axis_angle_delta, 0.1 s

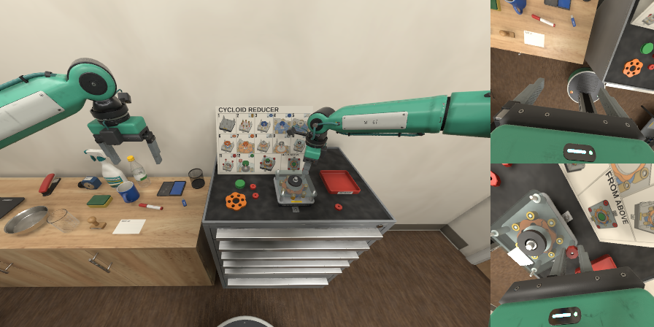R 624 -249 90, 0 1 -100, 92 -38 0, 23. L 510 305 237, 0 0 -100, 0 -100 0, 110. Base. Camera 141 -1 530, 76 -1 -65, -1 -100 0

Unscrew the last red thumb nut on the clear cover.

right position: 0.0 0.0 0.0; rotation: 0.00 -0.02 1.00 25.0; gripper: 1.2
left position: 0.0 0.0 0.0; rotation: 0.12 -0.99 -0.06 0.1
base: 0.0 0.0 0.0
